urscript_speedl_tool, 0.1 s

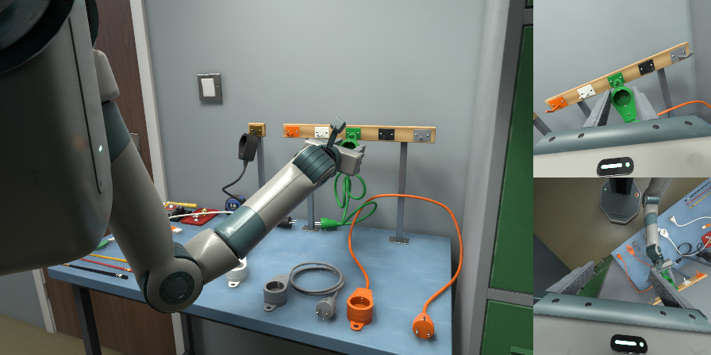R 164 -143 589, 0 100 0, -36 0 93, 128. L 204 216 982, 47 4 88, 85 23 -47, 49. Camera 494, -1 28 96, 100 5 0

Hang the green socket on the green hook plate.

speedl(in_tool([0.000, 0.000, 0.000, 0.00, 0.00, 0.00]), a=5) # right
rq_move(0) # right
speedl(in_tool([0.002, 0.006, -0.001, 0.00, 0.00, 0.00]), a=5) # left
rq_move(179) # left
